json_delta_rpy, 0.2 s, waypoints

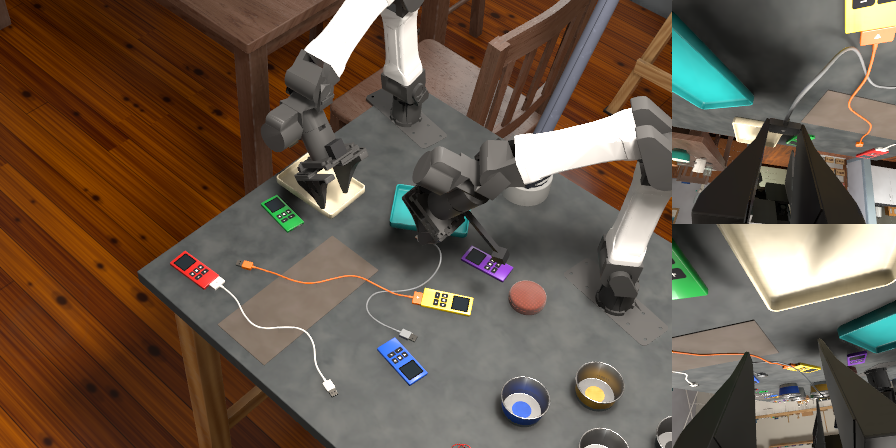R 359 -160 62, -8 60 -80, -99 -13 0, 56. L 295 43 92, 13 -57 -81, 98 22 1, 25. Camera 1100 819 1392, -40 -52 -75, -81 59 2

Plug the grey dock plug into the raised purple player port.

{"right": {"position": {"x": -23.2, "y": 33.3, "z": 0.0}}, "left": {"position": {"x": -25.4, "y": 30.5, "z": 8.7}, "rotation": {"roll": -0.3, "pitch": -0.4, "yaw": 2.2}, "grip": 0.20}}
